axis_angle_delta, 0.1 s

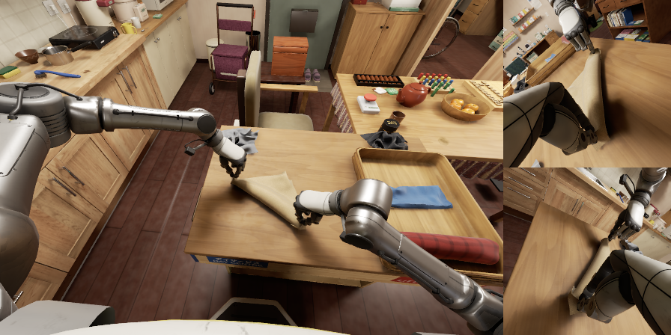R 414 -134 46, 0 0 -100, 51 86 0, 0, tips 17 42 134, 19 54 135, 7 49 67, -11 47 60. L 577 98 46, 0 0 -100, 21 98 0, 0, tips 17 -42 134, 18 -56 136, 7 -48 68, -11 -47 60. Base. Camera 131 5 638, 63 4 -78, 7 -100 0

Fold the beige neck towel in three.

right position: -0.5 0.3 -0.7; rotation: 0.77 -0.15 0.62 0.1; thumb: 0.4 3.7 -1.9; index: 0.7 -3.6 -2.2; middle: 0.0 -0.1 0.1; ring: 0.0 0.0 0.0
left position: -0.5 0.5 -0.7; rotation: 0.76 0.60 -0.25 0.2; gripper: 0.0; thumb: 0.5 -3.8 -2.0; index: 0.8 3.7 -2.2; middle: 0.0 0.0 0.0; ring: 0.0 0.0 0.0
base: 0.0 0.0 0.0
